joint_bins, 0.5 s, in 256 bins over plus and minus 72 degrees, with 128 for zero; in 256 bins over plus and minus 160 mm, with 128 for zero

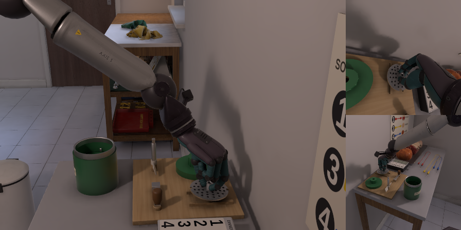R joints -11 61 -20 67 -9 23 43, 752 -46 54, 0 0 -100, 86 -51 0, 7, tips 15 36 124, 24 59 125, 6 57 125, -10 40 62, -21 40 56. Torso joints 716. Camera 573 -767 515, 12 92 -37, 99 -13 0

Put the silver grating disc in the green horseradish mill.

159 95 174 166 121 113 72 0 128 128 128 128 128 128 128 128 128 128 129 126 128 128 127 128
